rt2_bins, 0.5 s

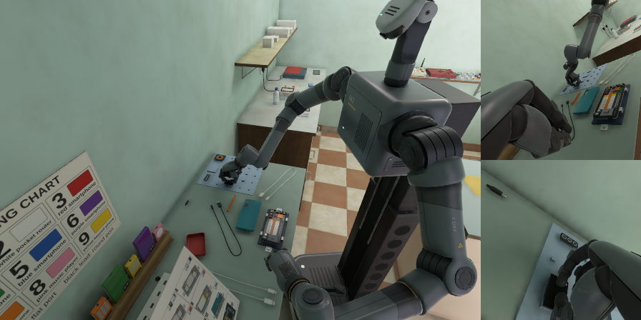R 555 -263 842, 0 0 -100, 85 -53 0, 1, tips 17 34 107, 25 58 109, 6 44 71, -13 40 63. L 408 284 981, 7 -43 -90, -34 84 -43, 0, tips 16 -41 123, 24 -52 125, 6 -50 124, -13 -52 121. Base. Camera 530 687 1687, -3 -80 -60, -100 6 -3

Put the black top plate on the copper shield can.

0 84 178 140 128 128 128 255 128 128 128 128 127 128 128 128 125 128 128 125 128 128 128 128 128 128 255 128 128 128 128 128 128 128 128 128 128 128 128 128 128 128
